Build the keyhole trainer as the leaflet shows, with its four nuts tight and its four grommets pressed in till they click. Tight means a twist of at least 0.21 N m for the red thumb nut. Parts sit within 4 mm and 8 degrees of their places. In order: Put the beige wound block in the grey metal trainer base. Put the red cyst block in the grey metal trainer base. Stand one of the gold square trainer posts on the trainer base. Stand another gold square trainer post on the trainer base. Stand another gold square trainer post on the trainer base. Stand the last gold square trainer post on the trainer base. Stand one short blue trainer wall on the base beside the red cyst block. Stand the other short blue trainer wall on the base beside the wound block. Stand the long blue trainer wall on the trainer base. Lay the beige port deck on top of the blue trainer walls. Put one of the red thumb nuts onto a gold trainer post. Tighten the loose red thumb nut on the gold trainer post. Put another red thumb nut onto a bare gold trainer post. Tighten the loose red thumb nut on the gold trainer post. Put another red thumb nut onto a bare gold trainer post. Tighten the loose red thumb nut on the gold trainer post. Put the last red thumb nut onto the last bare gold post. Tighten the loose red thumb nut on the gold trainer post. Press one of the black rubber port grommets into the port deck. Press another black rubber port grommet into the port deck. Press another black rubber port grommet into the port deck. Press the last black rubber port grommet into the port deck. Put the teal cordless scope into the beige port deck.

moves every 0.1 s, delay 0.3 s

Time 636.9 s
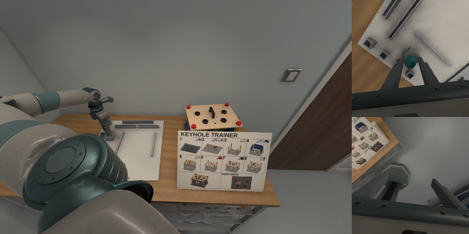C541 R616557259500600500567500426128e639505178 L392662405499600499576500436047e369562330 E547541

hold
hold
L500499498501500500460
L500499498501500500460
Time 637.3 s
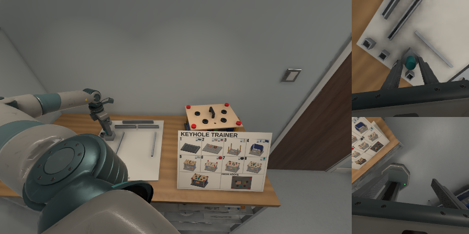C541 R616556259500600500567500426128e639504178 L392662405499600499576500436047e369563330 E547541

L500499498500500500468
hold
L500498499500500500500
hold
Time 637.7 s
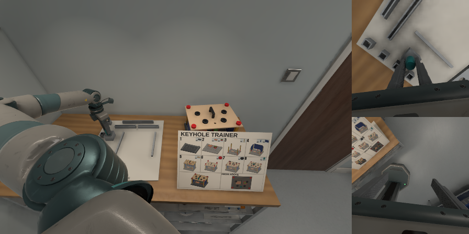C541 R616556259500600500567500426128e639504178 L392663405499600500576500436028e369564329 E547541

hold
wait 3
L500490499
L500482499
L500474499
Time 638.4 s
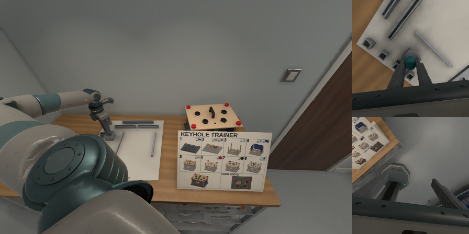C541 R616556259500600500567500426128e639504178 L392662405499600500576500436028e369563329 E547541

L500470498
L502465498e497496495
L507462498
L521462498
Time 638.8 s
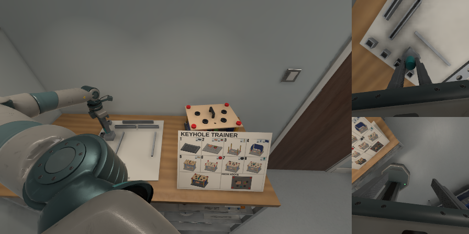C541 R616556259500600500567500426128e639504178 L392656405500600500576500436028e368562328 E547541

L537465497
L553469497500499500500e507495515
L564472496500498500500e510497520
L569474496e514499526
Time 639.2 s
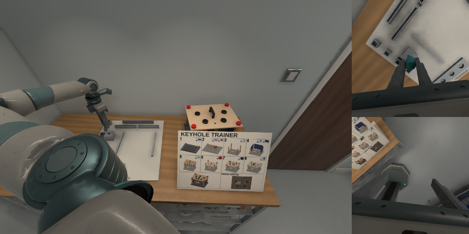C541 R616557259500600500567500426128e639504178 L397645405499600500577501436028e367560327 E547541

L571476496499498500500
L572478495499498499500
L573479495500497499500
L573480495500497499500
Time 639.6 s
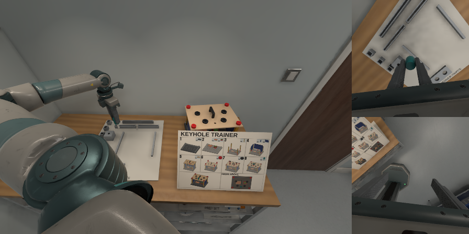C541 R616556259500600500567500426128e639504178 L418636404499600500578501437028e371559334 E547541

L573480495
L573482495500498500500
L574482495500497500500
L574483495
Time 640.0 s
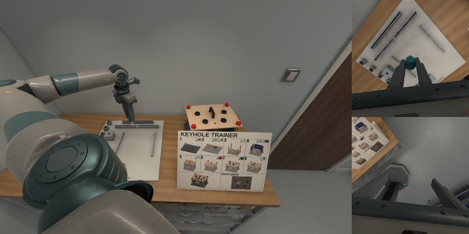C541 R616557259500600500567500426128e639504178 L441630403499600500580501440028e379557346 E547541

L574483495500497499500
L574483495
L574484495500497499500
L574484495
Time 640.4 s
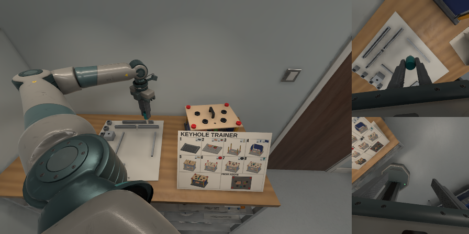C541 R616557259500600500567500426128e638504178 L465625402499600500581501442028e391555359 E547541

L574485495500498500500e561489537
L574486494500498500500e564488535
L575486495500497500500e567486532
L574487495
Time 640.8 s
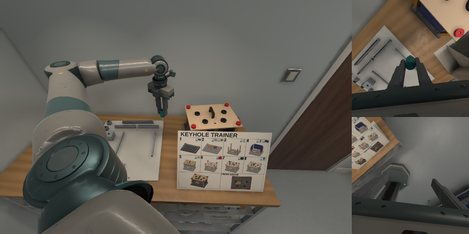C541 R616557259500600500567500426128e638504178 L488621400499600500583500444028e408552372 E547541

L574488495500497500500
L575489495501498499500
L575490495501498499500
L575492495501498499500
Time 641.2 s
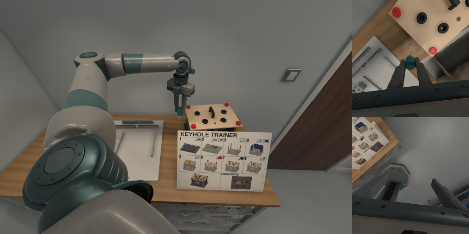C541 R616556259500600500567500426128e638504178 L512617399499600499585501447028e429548381 E547541

L575495495e574492509
L573499495
L568504495501499499500
L553511496
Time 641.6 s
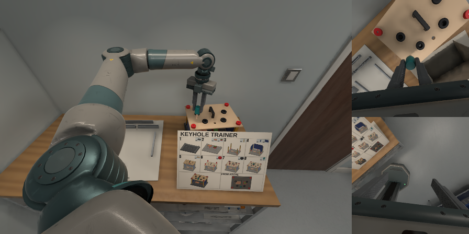C541 R616556259500600500567500426128e638504178 L536614398499600499586500449028e452546386 E547541

L537516497
L520513498
hold
hold
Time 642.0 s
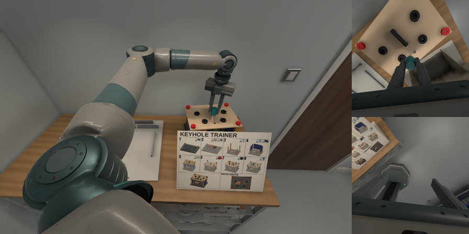C541 R616557259500600500567500426128e637504178 L554617397499600500586501449028e470546386 E547541

L500500499500500500500
hold
hold
L499501499
